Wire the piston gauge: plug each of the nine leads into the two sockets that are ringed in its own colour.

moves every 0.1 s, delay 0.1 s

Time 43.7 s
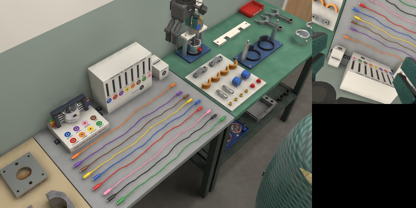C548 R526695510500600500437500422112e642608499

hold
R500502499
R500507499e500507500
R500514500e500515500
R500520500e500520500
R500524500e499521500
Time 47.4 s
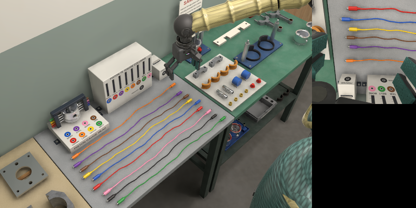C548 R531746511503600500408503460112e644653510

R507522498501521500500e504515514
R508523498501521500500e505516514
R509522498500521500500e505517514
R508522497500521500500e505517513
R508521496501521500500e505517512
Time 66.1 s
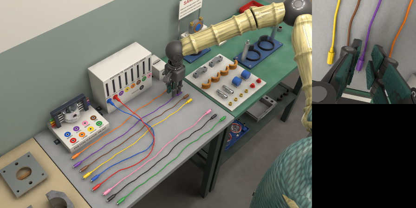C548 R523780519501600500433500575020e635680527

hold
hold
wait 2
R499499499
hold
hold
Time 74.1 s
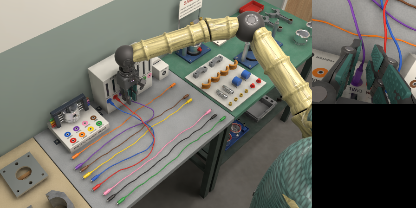C548 R475768498500600500427500432020e592689518

R535476501500516500500e534482509
R547480505500528500500e546479511
R553487508500538500500e551479511
R555494509500544500500e551481509
R553500509499546499500e549483507
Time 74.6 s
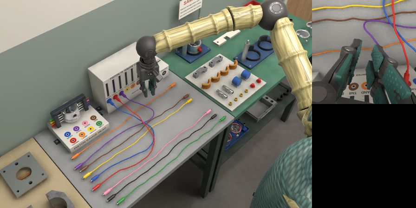C548 R499759501499600501402499481020e616678523

R552505509499546499500e547486505
R551511510500546499500e546490504
R551518510500545499500e544494504
R546527509500540499500e537499505
R538534508500531499500e527504506
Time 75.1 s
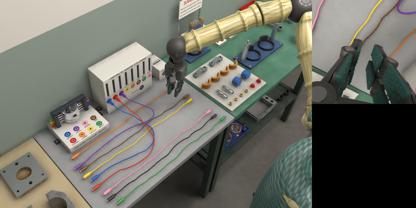C548 R527767505500600501420500561020e640674525

R524536505500519499500e514507506
R512530502500508500500e503509505
R504517499
R501505499
hold
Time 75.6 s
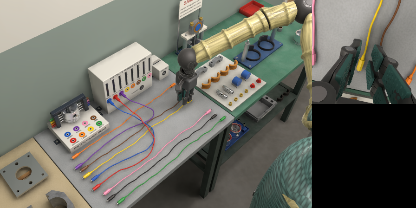C548 R534779506500600500433500574020e644677527

hold
hold
hold
R499499499
hold
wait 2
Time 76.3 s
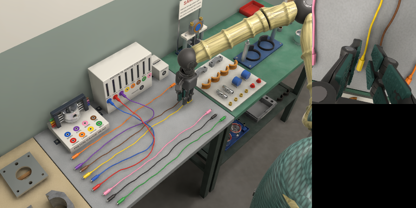C548 R534779506500600500432500574020e644677527

R498508501
R497516502
R498518502
R500515501e495507503
R500513500e496507503
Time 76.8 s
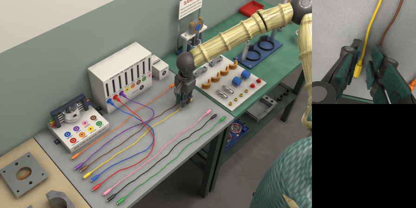C548 R533786507501600500432500574020e641679528

R500512500e496506502
R500509500e497504502
R500506499
hold
hold
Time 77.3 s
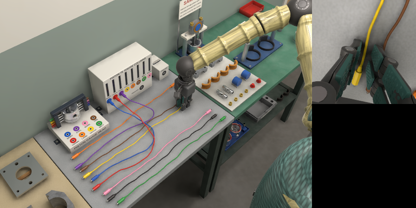C548 R533790507500600500432500574020e640681529

R500501500500501499480
hold
R500501499500500500500
hold
hold
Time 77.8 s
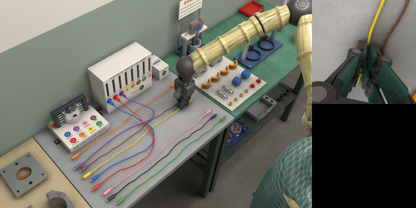C548 R533790507501600500433500574005e639681529

hold
R498486499500498500500
R496469498500495500500e507491496
R490456496500484500500e505491495
R482451494500472500500e497491494
R472454491500463499500e484493494
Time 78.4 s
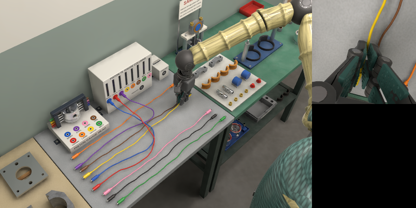C548 R530776506500600500421500561005e641677526

R464461488500457499500e474496495
R458472487500455500500e465501495
R454481488499454500500e461506496
R450491488499454500500e454511495
R446501489500456501500e450515494
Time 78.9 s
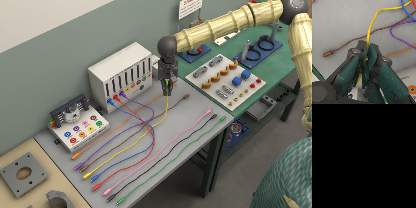C548 R508759501501600500402501483005e621678524

R448514492500461501500e451520494
R454524497500469501500e456523495
R467529502501481501500e468521497
R480526505501492501500e481516499
R491516503
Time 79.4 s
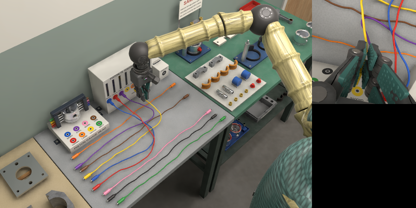C548 R485769499501600500426501433005e600689522

hold
hold
hold
hold
hold
R500500500
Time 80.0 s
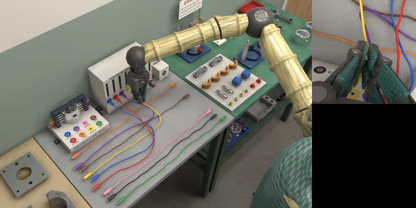C548 R484772500500600500426500432005e599689522

R501500500
hold
R500500500
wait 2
R497500501500499500500
R495500502500498500500
R493500504500498500500
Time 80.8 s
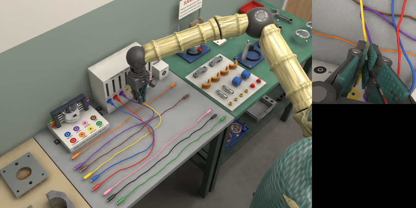C548 R483772500500600500427500432005e599690522

R493499506
R495499505
R496500504
R496499504
R496499504
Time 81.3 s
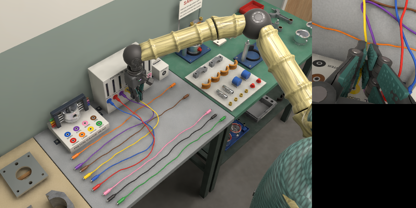C548 R480772503500600500428500431006e597690521

R496499504
R495499505e498504501
R494499506
R493499507
hold
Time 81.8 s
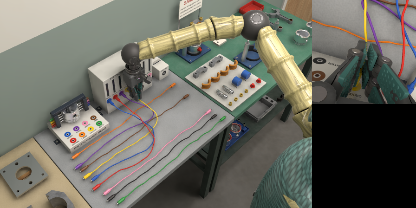C548 R479772505501600499428500431005e595692521

R496500504
hold
hold
R498500502
R500500500501500502514
hold
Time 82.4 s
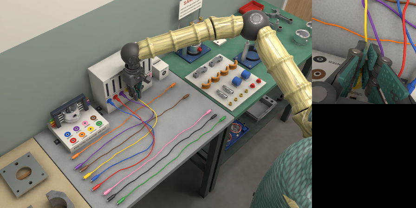C548 R478772505500600499428500431010e596691521

hold
hold
R500499499
R501496499
R503491498
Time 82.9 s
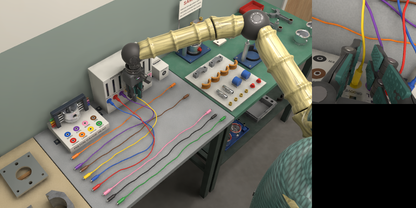C548 R479771505500600500428500431020e596691521

R510481501500503500500
R519473507500509500500e520487504
R530475518500524500500e532486508
R538483527500539499500e539484508
R539493530500547499500e539486507
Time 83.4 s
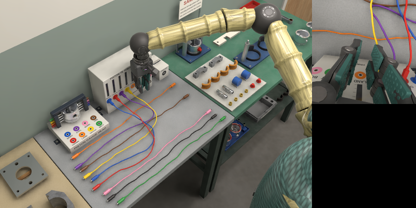C548 R491760512500600500408500460020e610683523

R536500530500549500500e535489506
R533508529500550500500e532491505
R532514529500550500500e528494505
R532524528500547499500e525499506
R529533525500542499500e520504506
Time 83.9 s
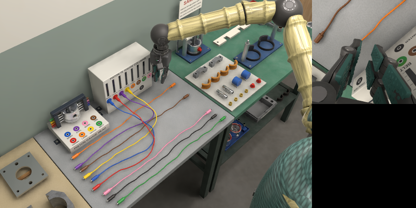C548 R510766527500600500413500550020e627680526

R519536517500528500500e511508506
R509532509501513500500e502509505
R503518502
R501505499
R500499499500500500500
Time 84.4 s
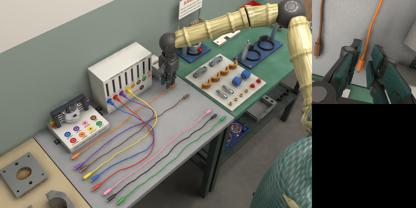C548 R516779532501600500430500571020e630683528

hold
R499501500
R498508501500501500500
R497515502500502500500
R497517502
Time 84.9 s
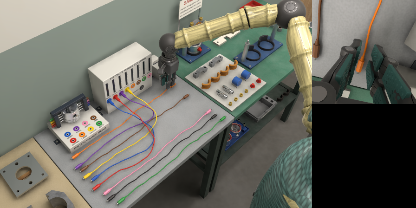C548 R516783533501600500431500573020e628684529

R499515501e496507503
R500513500e497508503
R500512499e497506502
R500509499e498504501
R500505499
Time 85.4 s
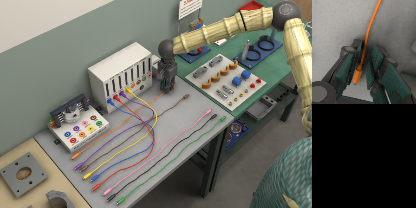C548 R515790533501600500431500573020e627687530

hold
R500501500
R500501500500500500480
hold
hold
